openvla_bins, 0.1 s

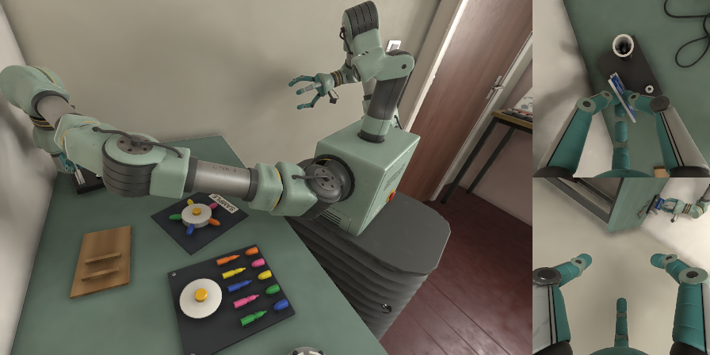R 125 -334 1017, -93 37 0, -29 -72 -63, 93, tips 0 -55 147, 47 27 147, -47 28 147. L -515 -32 676, -24 61 75, 78 -35 53, 1, tips 0 10 146, 6 -5 146, -6 -5 145. Base. Camera 1324, 10 -82 -57

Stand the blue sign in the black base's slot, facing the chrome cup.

128 128 128 128 128 128 168 128 128 128 128 128 128 128 128 128 127 128 129 128 128 128 0 128 128 128 128 128 128 128 128 128 128 128 128
